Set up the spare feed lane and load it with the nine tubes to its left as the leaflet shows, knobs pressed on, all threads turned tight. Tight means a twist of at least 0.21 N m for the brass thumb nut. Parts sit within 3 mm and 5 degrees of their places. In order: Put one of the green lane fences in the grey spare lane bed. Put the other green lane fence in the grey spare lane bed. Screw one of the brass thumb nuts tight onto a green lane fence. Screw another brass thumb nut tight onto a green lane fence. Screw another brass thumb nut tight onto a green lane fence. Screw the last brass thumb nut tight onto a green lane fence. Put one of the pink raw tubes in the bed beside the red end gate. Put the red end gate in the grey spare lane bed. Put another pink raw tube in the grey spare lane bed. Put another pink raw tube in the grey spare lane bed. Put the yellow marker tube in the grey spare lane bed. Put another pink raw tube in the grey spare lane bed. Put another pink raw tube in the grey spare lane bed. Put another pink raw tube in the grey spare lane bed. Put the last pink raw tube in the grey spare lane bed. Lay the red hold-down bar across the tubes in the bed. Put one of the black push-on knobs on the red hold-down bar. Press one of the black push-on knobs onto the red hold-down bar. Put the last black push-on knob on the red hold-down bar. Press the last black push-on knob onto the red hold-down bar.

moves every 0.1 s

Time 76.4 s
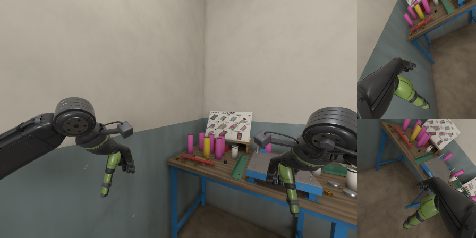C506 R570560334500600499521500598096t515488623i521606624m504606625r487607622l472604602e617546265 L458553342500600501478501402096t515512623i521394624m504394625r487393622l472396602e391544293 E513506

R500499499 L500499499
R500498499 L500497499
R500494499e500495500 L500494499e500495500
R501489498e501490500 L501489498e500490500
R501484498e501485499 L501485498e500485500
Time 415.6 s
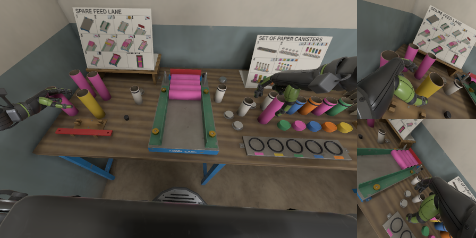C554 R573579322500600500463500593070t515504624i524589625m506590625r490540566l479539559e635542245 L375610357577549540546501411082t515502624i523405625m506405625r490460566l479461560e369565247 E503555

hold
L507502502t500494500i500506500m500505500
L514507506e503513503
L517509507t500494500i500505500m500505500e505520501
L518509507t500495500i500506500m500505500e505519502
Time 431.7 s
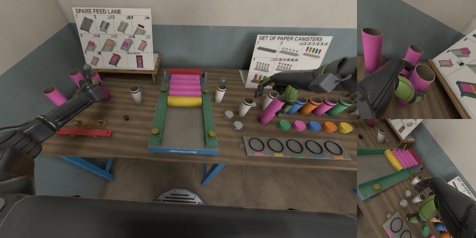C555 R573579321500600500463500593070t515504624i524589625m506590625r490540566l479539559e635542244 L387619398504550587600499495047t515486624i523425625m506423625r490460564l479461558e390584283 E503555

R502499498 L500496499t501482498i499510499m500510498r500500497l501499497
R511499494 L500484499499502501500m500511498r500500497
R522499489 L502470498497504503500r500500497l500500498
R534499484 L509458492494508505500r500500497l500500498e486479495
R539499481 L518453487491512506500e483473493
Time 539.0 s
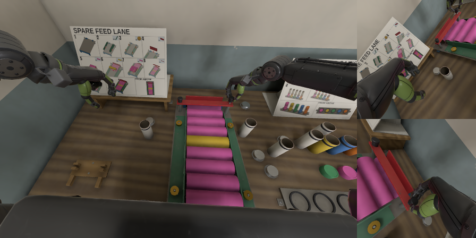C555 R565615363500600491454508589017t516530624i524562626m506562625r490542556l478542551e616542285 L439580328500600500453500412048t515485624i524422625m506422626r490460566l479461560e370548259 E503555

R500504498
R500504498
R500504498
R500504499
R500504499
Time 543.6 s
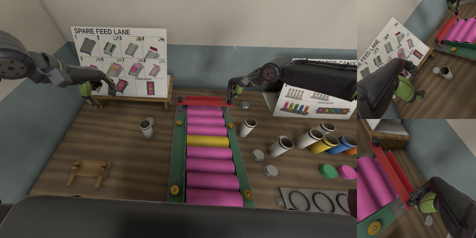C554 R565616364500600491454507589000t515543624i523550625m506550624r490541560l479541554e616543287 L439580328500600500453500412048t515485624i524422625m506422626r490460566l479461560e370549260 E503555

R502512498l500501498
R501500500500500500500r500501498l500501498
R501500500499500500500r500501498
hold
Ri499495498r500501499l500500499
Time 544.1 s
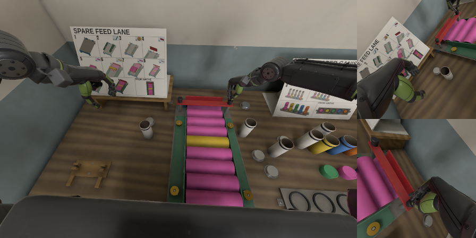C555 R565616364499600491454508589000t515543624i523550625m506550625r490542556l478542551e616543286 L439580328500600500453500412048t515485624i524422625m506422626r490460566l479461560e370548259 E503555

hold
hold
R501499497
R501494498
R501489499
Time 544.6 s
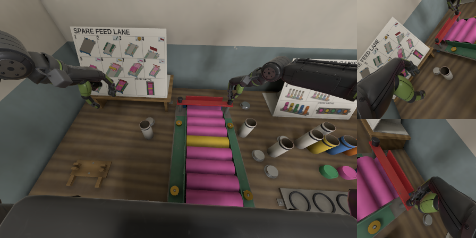C555 R565615363500600491454508589000t515543624i523550625m506550625r490543556l478542551e616543285 L439580328500600500453500412048t515485624i524422625m506422626r490460566l479461560e370548259 E503555

R500490500
hold
hold
hold
R501486499t501506498i499498499m500499499l500500501
R501472497t500493500i501510501m501511501r500499502l501499503
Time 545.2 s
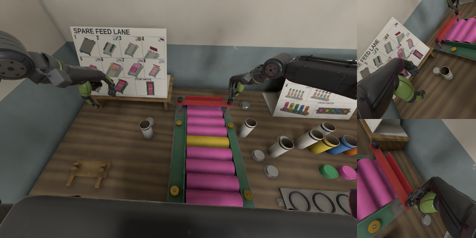C555 R565612363500600491454508589000t515543624i523550625m506550625r490543556l478542551e617541285 L439580328500600500453500412048t515485624i524422625m506422626r490460566l479461560e370548259 E503555

R503463486502500501500t500477501i502521501m501521501r500498507l501498507
R505461472502500502500t500472501i502526501m500524501r500498505l500498505e518486472
R507465461502501502500t500480500i499518499m500517500e522488463
R509471455502501502500r500500502l500500502e522497460
R510477452502501501500e522503456
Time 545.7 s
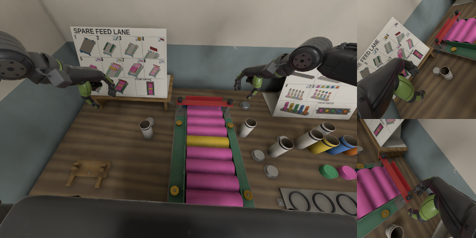C555 R568593349497600495455503589046t515516624i524577625m506577625r490541562l478539557e626536269 L439580328500600500453500412048t515485624i524422625m506422626r490460566l479461560e370548259 E503555

R510479451502502500500i500501500m500501500r500500502
R509479452501504498500r500500502l501500501
R508478455501505497500r500500502
R506479464501503497500
R504484474501502498500
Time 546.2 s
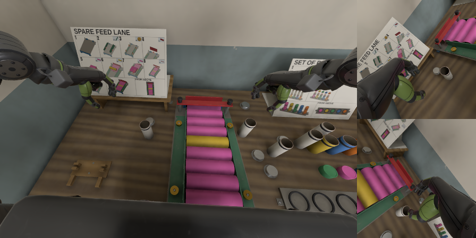C554 R573582325500600499461500592048t515515624i524578625m507578625r490541565l479539559e634541247 L439580328500600500453500412048t515485624i524422625m506422626r490460566l479461560e370548259 E503555

R502491486
hold
R500499499
hold
hold
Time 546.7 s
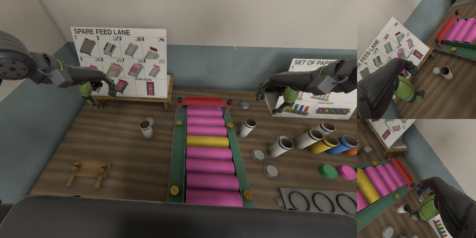C555 R573580322501600500462501592048t515515624i524578625m507578625r490541566l479539559e635543244 L439580328500600500453500412048t515485624i524422625m506422626r490460566l479461560e370548259 E503555

hold
hold
hold
hold
hold
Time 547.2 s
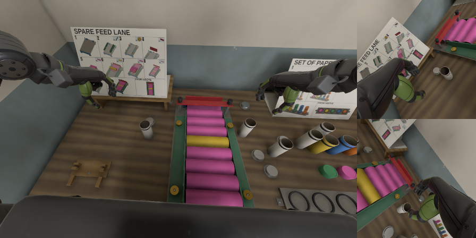C554 R573580322501600499462501592048t515515624i524578625m507578625r490541566l479539559e635542244 L439580328500600500453500412048t515485624i524422625m506422626r490460566l479461560e370548259 E503555

hold
hold
hold
hold
hold
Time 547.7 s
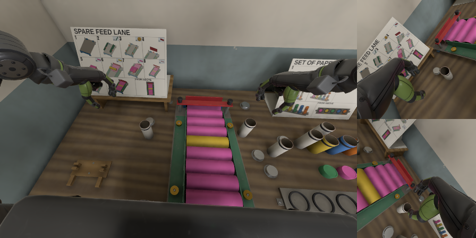C554 R573580322501600499462501592048t515515624i524578625m507578625r490541566l479539559e635542244 L439580328500600500453500412048t515485624i524422625m506422626r490460566l479461560e370548259 E503555

done
